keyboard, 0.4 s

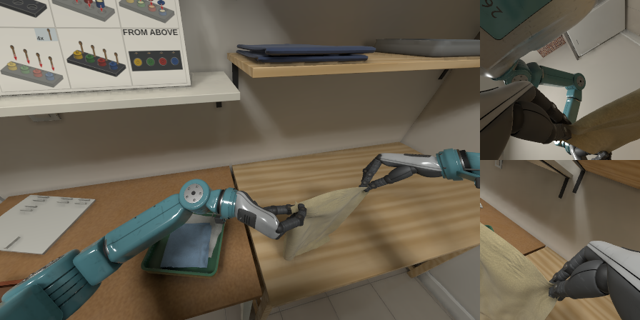R 341 320 294, -38 92 -3, -46 -17 87, 0, tips 15 45 125, 22 52 126, 2 46 125. L 127 309 212, 91 15 39, -42 20 89, 0, tips 14 -42 125, 21 -51 126, 3 -50 125. Base. Head -12 38. Camera 593, 0 62 79, 100 0 0

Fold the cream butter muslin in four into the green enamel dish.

-
